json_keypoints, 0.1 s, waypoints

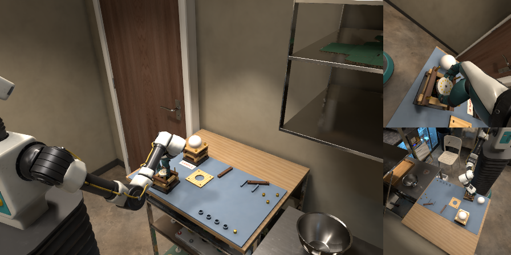R 521 -271 97, 0 -1 -100, 40 92 -1, 46, tips 14 15 124, 23 75 125, 6 77 125, -10 43 56, -22 42 51. Base. Camera -487 -860 983, 81 34 -48, 36 -93 -5
{"arm": {"points": [521.4, -269.9, 217.1, 507.5, -300.8, 97.3, 534.0, -240.2, 96.9], "thumb": [14.4, 14.6, 124.2], "index": [23.4, 74.8, 125.0], "middle": [5.9, 76.6, 125.1], "ring": [-10.1, 43.1, 55.6], "little": [-22.1, 41.5, 50.5]}, "base": [0.0, 0.0, 0.000]}

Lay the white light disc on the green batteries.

{"arm": {"points": [521.0, -270.7, 208.6, 510.5, -294.5, 88.6, 531.6, -247.2, 88.5], "thumb": [15.8, 26.7, 122.6], "index": [22.9, 69.8, 124.3], "middle": [5.9, 70.7, 123.9], "ring": [-10.2, 43.3, 55.5], "little": [-21.8, 41.5, 50.4]}, "base": [0.0, -0.1, 0.001]}
